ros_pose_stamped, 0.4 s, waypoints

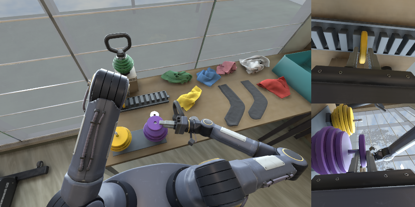R 357 -95 153, 26 97 1, 0 -1 100, 14. L 611 116 80, 24 2 -97, -9 100 0, 22. Base. Camera 46 -14 756, 59 -10 -80, -16 -99 0
right_pose: {position: {x: 0.3572, y: -0.0953, z: 0.1531}, orientation: {x: 0.093, y: 0.699, z: 0.704, w: 0.089}}
right_gripper: {position: 0.0139}
left_pose: {position: {x: 0.6107, y: 0.1164, z: 0.0798}, orientation: {x: -0.047, y: 0.992, z: 0.006, w: 0.121}}
left_gripper: {position: 0.0220}
base: {forward: 0.0000, left: 0.0000, turn_left: 0.000}

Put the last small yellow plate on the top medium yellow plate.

right_pose: {position: {x: 0.3573, y: -0.0950, z: 0.1423}, orientation: {x: 0.093, y: 0.696, z: 0.706, w: 0.090}}
right_gripper: {position: 0.0000}
left_pose: {position: {x: 0.6107, y: 0.1165, z: 0.0802}, orientation: {x: -0.047, y: 0.991, z: 0.005, w: 0.121}}
base: {forward: 0.0001, left: 0.0000, turn_left: 0.000}
